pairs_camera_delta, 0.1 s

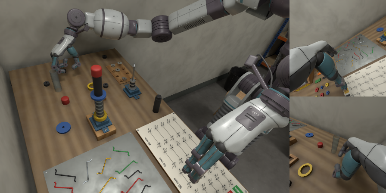R -374 -125 926, 13 87 48, -75 40 -53, 19, tips 24 31 133, 26 86 136, 8 55 93. L 160 139 443, -11 72 69, 83 -32 46, 119, tips 21 13 152, 30 -130 154, 6 -130 154. Base. Camera 644, 11 -71 -69

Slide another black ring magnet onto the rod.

R: position x=-53 y=+14 z=-7 rotation rx=+0.1 ry=+1.4 rz=+2.2 grip=+1 thumb thumb_x=+0 thumb_y=+0 thumb_z=+0 index index_x=+0 index_y=+0 index_z=+0 middle middle_x=+0 middle_y=+0 middle_z=+0 | L: position x=+0 y=+1 z=+0 rotation rx=+0.1 ry=+0.0 rz=+0.0 | base forward=+0 left=+0 turn_left=+0.0
